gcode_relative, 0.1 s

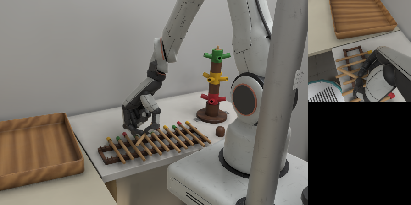R 444 40 63, -48 7 -88, 76 53 -37, 0, tips 25 54 155, 26 78 157, 9 64 90, -14 61 80, -31 60 73. Base. Camera -327 658 617, 70 -59 -40, -64 -77 2

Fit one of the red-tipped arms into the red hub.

G91 G1 X-6.5 Y-18.5 Z2.7 A-0.8 B2.0 C-5.6 S0.0
M100 (thumb) 0.0 1.0 0.0
